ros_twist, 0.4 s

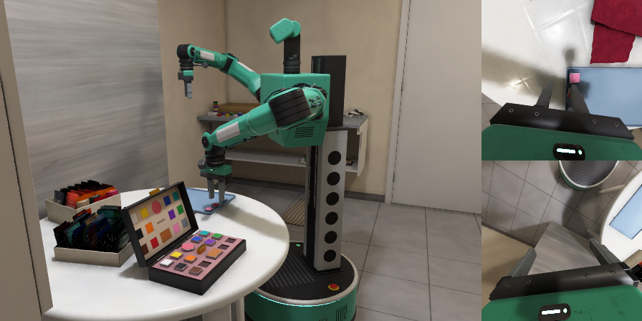R 468 -339 1106, 0 0 -100, 0 100 0, 110. L 448 285 788, 0 0 -100, 65 -76 0, 36. Base. Camera 666 1563 1258, -23 -94 -25, -97 24 -1

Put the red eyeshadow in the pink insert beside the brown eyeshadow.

right_twist: {linear: {x: 0.000, y: -0.001, z: 0.000}, angular: {x: 0.00, y: 0.00, z: 0.00}}
right_gripper: {position: 0.110}
left_twist: {linear: {x: -0.017, y: -0.105, z: -0.021}, angular: {x: 0.00, y: 0.00, z: 0.00}}
left_gripper: {position: 0.036}
cmd_vel: {linear: {x: 0.000, y: 0.000}, angular: {z: 0.000}}
